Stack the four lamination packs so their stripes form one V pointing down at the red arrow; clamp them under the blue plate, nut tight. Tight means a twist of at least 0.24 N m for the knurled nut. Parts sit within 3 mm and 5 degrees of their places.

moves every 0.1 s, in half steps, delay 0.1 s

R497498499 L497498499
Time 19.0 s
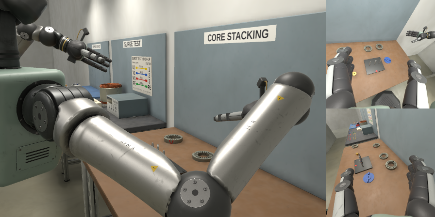C512 R558549448485532593599504515126t500425645i523574647m500574647r477574647e512557345 L440510526590544499507482402126t500576645i523426647m500426647r477426647e318520549

B502500495
B506499481
B510497464
B515496449
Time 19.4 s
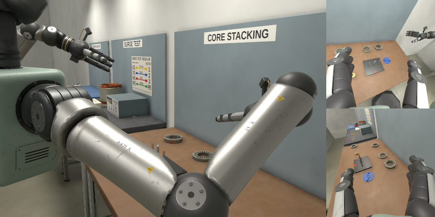C512 R561549440490532594600504509126t500425645i523574647m500574647r477574647e509556339 L447510525590543494502482402126t500576645i523426647m500426647r477426647e328520555

B518495441
L500500497 B519495438
B517495442
B514496449
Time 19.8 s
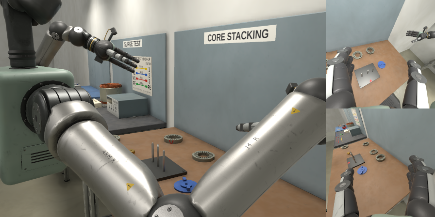C512 R570549413507532594599505491126t500425645i523574647m500574647r477574647e500556323 L473510517587544478484482403126t500576645i523426647m500426647r477426647e360520568

B509497465
B505499483
hold
hold
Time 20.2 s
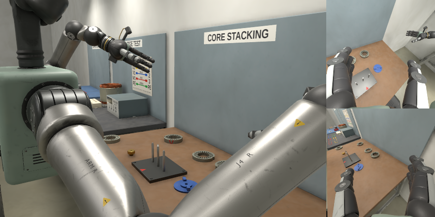C512 R571549402513532594599505484126t500425645i523574647m500574647r477574647e495557318 L481510512585544472478482404126t500576645i523426647m500426647r477426647e371520571

hold
hold
hold
Li500499500r500499500
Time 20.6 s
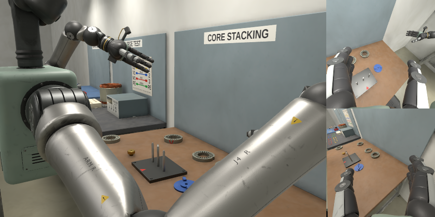C512 R571549403513532594599505485126t500425645i523574647m500574647r477574647e495557318 L481510512585544472478482404126t500576645i523426647m500426647r477426647e371520571

Li500493497r500493497
Li500486493r500486493
Li500482490r500482490
Li500480487r500480487
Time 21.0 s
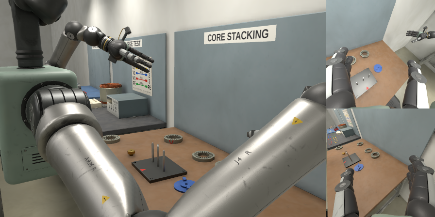C512 R571549403513532594599504485126t500425645i523574647m500574647r477574647e495556318 L481510512586544472478482404126t500576645i523413641m500426647r477413641e371520571

Li500485489r500485489
Li500490492r500490492
hold
hold
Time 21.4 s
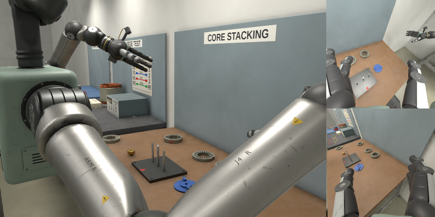C512 R571549403513532594599505485126t500425645i523574647m500574647r477574647e495557318 L481510512586544472478482404126t500576645i523398630m500426647r477398630e371520571

L499504507491494505500
L500510516481486510500
L504518524472476518500
L507524532464468525500
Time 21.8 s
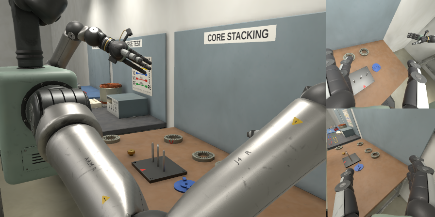C512 R571549403513532594599505485126t500425645i523574647m500574647r477574647e495557318 L482512515585547475489469406126t500576645i523398629m500426647r477398629e372520571

L512528539456458531500
L514532546452448533500e524470496
L513536547452440533500e512454492
L511534549456436528500e509448489
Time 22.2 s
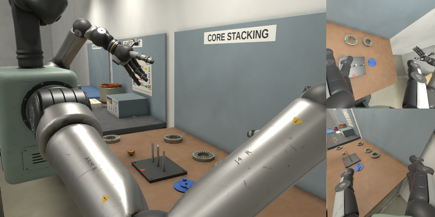C512 R571549403513532594599505485126t500425645i523574647m500574647r477574647e495557318 L485520525579560487533441426126t500576645i523398629m500426647r477398629e376514570

L511534546460434524500e510446488
L514536548458428519500e513442485
L514538548460426514500e510442482
L514538548462426508500e509442479
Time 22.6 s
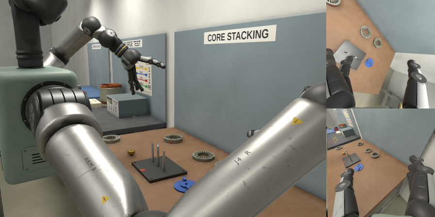C512 R571549403513532594599505485126t500425645i523574647m500574647r477574647e495557318 L489528536571570505569432474126t500576645i523398629m500426647r477398629e378502567

L513538547465426502500e511444478
L513538547464424496500e515450479
L511540549464424490500e524468486
L513540547465426486500e528480492
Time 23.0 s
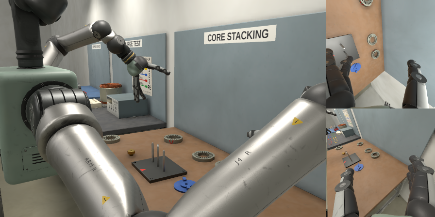C512 R571549403513532594599505485126t500425645i523574647m500574647r477574647e495557318 L492537547564573524566432533126t500576645i523398629m500426647r477398629e381492563

L513540547463428482500e526486493
L513538550461428478500e527498499
L511536549461432475500e525512505
L511540549459432471500e524520509
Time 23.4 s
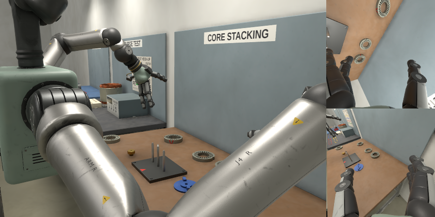C512 R571549403513532594599505485126t500425645i523574647m500574647r477574647e495557318 L495546558559573536525441577126t500576645i523398629m500426647r477398629e387492563

L513540547458436470500e519526511
L513542547456438468500e513530513
L513546547453438466500
L511548546453440466500
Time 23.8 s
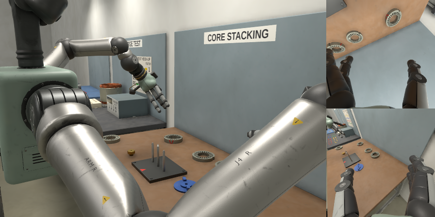C512 R571549403513532594599505485126t500425645i523574647m500574647r477574647e495557318 L499556568557572540473470592126t500576645i523398629m500426647r477398629e389498566

L510548547450442466500
L510546547449444465500
L511546546447446466500
L511546546444446467500
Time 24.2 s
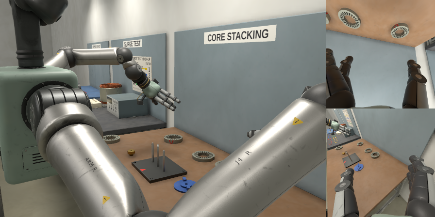C512 R571549403513532594599505485126t500425645i523574647m500574647r477574647e495557318 L502566578558573537434515573126t500576645i523398629m500426647r477398629e388508569

L511546546443448468500
L511546546441448471500
L510546545439448473500
L511544543438450474500
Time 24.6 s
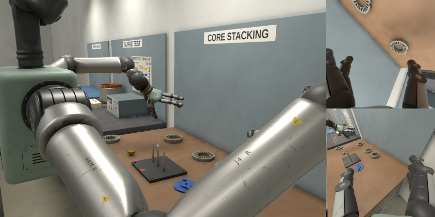C512 R571549403513532594599505485126t500425645i523574647m500574647r477574647e495557318 L505577588560574529420554527126t500576645i523398629m500426647r477398629e386517571

L511542543438452477500
L510542545439450480500e513528503
L511544546437448481500e514524502
L511544543436450483500
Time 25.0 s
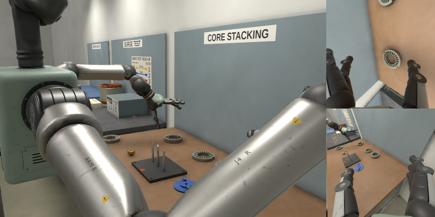C512 R571549403513532594599505485126t500425645i523574647m500574647r477574647e495557318 L508587597563576518431565469126t500576645i523398629m500426647r477398629e388524572

L510544545435450487500
L511544543435450490500
L512544544435448493500
L511542543439450496500
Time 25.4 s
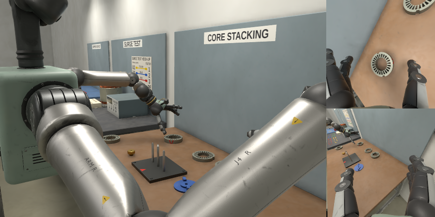C512 R571549403513532594599504485126t500425645i523574647m500574647r477574647e495557318 L510597607565576505458541419126t500576645i523398629m500426647r477398629e395531572

L510538537446454496500
L507534532454460498500
L505526525466470500500
L505520519476476501500
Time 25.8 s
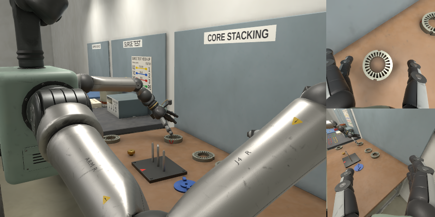C512 R571549403513532594599504485126t500425645i523574647m500574647r477574647e495557318 L512605614565576497486509401126t500576645i523398629m500426647r477398629e405537570

L503514513483482502500
L499508507492490501500
L499502502497496500500
hold
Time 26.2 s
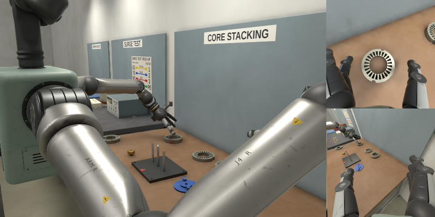C512 R571549403513532594599505485126t500425645i523574647m500574647r477574647e495557318 L513608616565576497495500400126t500576645i523398629m500426647r477398629e409538568

L497498500
hold
Lt500498500m500502500
L496506502500498500500t500495500m500505500
L495514506500496500500t500492500m500508500
L494528508t500490500m500510500
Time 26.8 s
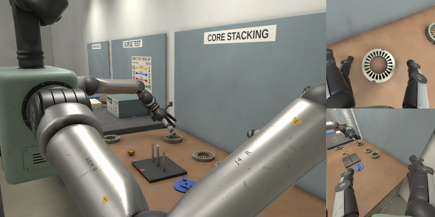C512 R571549403513532594599505485126t500425645i523574647m500574647r477574647e495557318 L513609616565576497496500400125t500572645i523398629m500430647r477398629e410539568

L493538505500498500500t500490500m500510500
L493544502500498500500t500491500m500511500
L497540500t500493500m500504500
L498530499t500494500m500504500
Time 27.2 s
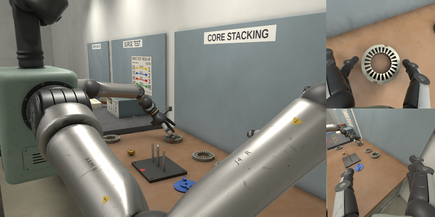C512 R571549403513532594599505485126t500425645i523574647m500574647r477574647e495557318 L512617618565576498497500400101t500561646i523398629m500443647r477398629e411544567

L497520500t500501501i500501501m500506501r500501501
L496514502t500498501i500503503m500511501r500503503
Lt500493502i500505504m500515501r500505504
Lt500490501i500505504m500515500r500505504
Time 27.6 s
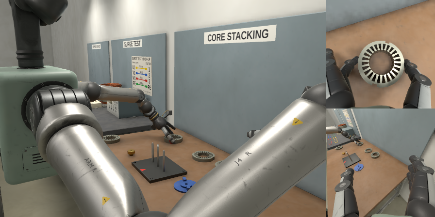C512 R571549403513532594599505485126t500425645i523574647m500574647r477574647e495557318 L512621618565576498497500400102t500564645i523399630m500444647r477399630e412545567

Lt500488501m500515500
Lt500487501i500504503m500517500r500504503
Lt500486501i500504503m500519500r500504503
L496496499t500486502i500504503m500521500r500505503
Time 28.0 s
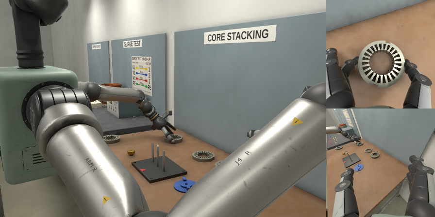C512 R571549403513532594599505485126t500425645i523574647m500574647r477574647e495557318 L512621618565576499498500400101t500563645i523404635m500444647r477403634e412545567

L496484499t500485502i500503502m500522500r500505503
L495466493t500484502i500503502m500524500r500504503e491480508
L496442483500504497500t500483502i500503502m500525500r500503503e477468512
L491426467500508497500t500482502i500503502m500527499r500503503
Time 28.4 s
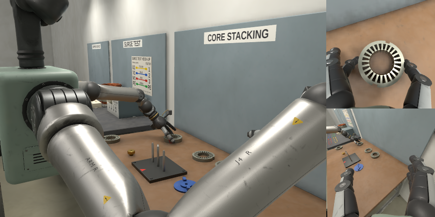C512 R571549403513533594599505485126t500425645i523574647m500574647r477574647e495557318 L512617617564576498497500400100t500562645i523408637m500444647r477408637e408542568

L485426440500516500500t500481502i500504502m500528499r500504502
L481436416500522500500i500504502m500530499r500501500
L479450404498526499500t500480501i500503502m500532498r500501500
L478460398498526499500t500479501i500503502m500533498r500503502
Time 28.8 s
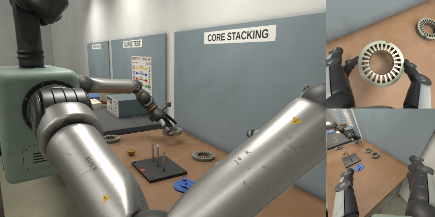C512 R571549403513532594599505485126t500425645i523574647m500574647r477574647e495557318 L509604603564576491485500401100t500562645i523413640m500444647r477411639e397537571

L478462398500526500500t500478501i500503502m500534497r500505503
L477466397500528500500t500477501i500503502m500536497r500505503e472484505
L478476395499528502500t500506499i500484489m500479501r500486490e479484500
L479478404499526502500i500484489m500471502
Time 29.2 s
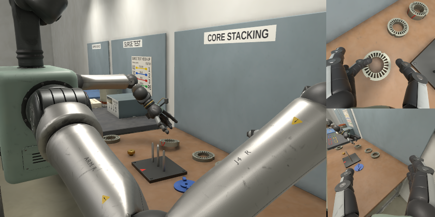C512 R570549403513532594599504485126t500425645i523574647m500574647r477574647e495557318 L505596581562576479466501406049t500543646i523415642m500476644r477415642e388534572

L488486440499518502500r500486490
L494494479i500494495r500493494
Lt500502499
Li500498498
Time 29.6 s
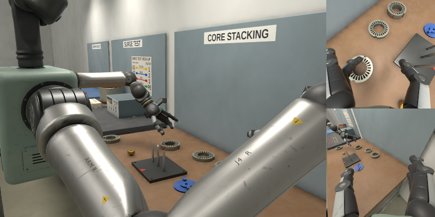C512 R571549403513532594599505485126t500425645i523574647m500574647r477574647e495557318 L504594570558576472457501410091t500555646i523399630m500447647r477399630e387533572

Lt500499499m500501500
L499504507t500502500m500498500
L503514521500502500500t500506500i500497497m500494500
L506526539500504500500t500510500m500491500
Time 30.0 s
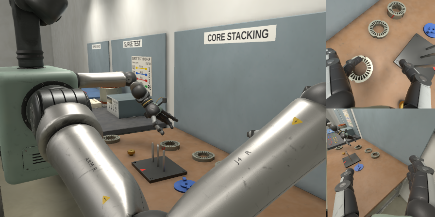C512 R571549403513532594599504485126t500425645i523574647m500574647r477574647e495557318 L504595571558576472456500410092t500555645i523400632m500446647r477398629e389534572

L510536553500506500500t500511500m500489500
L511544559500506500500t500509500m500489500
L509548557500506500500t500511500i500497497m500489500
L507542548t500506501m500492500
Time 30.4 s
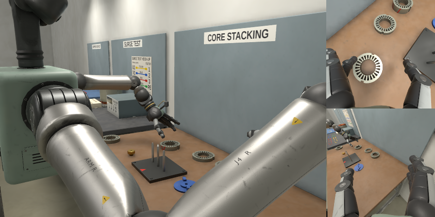C512 R571549403513532594599505484126t500425645i523574647m500574647r477574647e495557318 L506603582557576469452500412117t500567645i523399631m500432647r477398629e398536571

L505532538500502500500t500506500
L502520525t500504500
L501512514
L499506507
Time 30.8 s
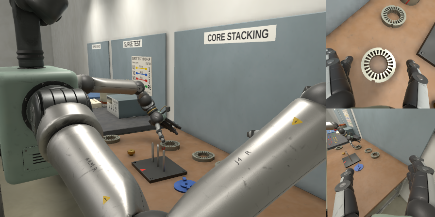C512 R571549403513532594599505485126t500425645i523574647m500574647r477574647e495557318 L508610590556576468451500413126t500575645i523399631m500426647r477398629e405537570

L499502502501502498500
hold
L497498500500500500500
hold
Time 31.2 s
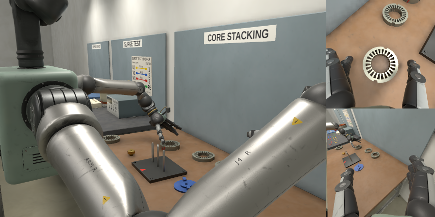C512 R571549403513532594599505485126t500425645i523574647m500574647r477574647e495557318 L508610590556576468450500413126t500576645i523399631m500426647r477398629e406537570

Li500498498m500501500
L497508500t500496500m500504500
L496522499t500492500m500507500
L496534499t500490500m500509500
L497538500500498500500t500490499m500510500
